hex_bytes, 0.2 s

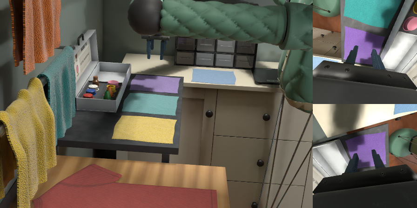R 31 565 2104, 0 100 0, 100 0 -9, 40. L 19 565 1965, 0 100 0, -100 0 9, 40. Base. Camera 708, 2 37 93, 100 -4 0

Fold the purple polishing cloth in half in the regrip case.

8087FD86E800800800A1F7F880386C800800800A2B800800800
